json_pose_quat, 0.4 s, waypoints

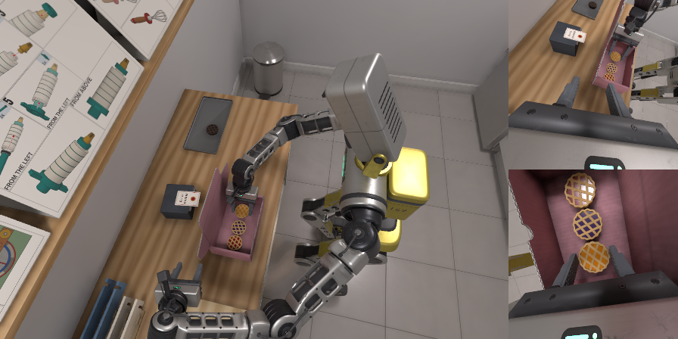R 431 105 845, 0 36 -93, 100 -1 -1, 57. L 506 378 1033, 11 -76 -64, -99 -15 0, 50. Base. Camera 249 498 1917, 14 -47 -87, -97 -22 -4
{"right": {"position": [0.431, 0.105, 0.845], "rotation": [0.129, -0.699, -0.692, -0.126], "gripper": 0.057}, "left": {"position": [0.506, 0.378, 1.033], "rotation": [0.277, 0.688, -0.591, 0.318], "gripper": 0.050}, "base": [0.000, 0.000, 0.000]}

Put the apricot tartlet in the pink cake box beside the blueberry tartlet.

{"right": {"position": [0.431, 0.105, 0.827], "rotation": [0.127, -0.707, -0.684, -0.130], "gripper": 0.072}, "base": [0.000, 0.000, 0.001]}
